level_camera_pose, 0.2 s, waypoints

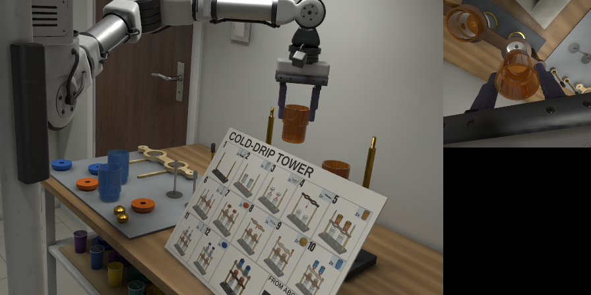R 190 249 1080, 0 100 0, -100 0 4, 58. Base. Camera 548, 2 30 95, 100 -8 0
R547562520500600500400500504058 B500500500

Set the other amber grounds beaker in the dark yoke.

R548571520500600500400500503048
